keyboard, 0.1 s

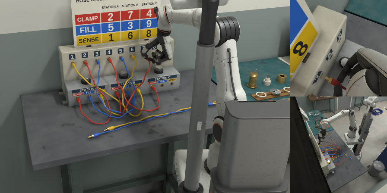R 19 756 1722, -70 71 8, 69 63 35, 0, tips 25 52 154, 26 81 156, 9 64 89, -14 61 79, -31 59 72. Base. Camera 926, 1 49 87, 100 -2 0

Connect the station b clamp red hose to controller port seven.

> a1 w3
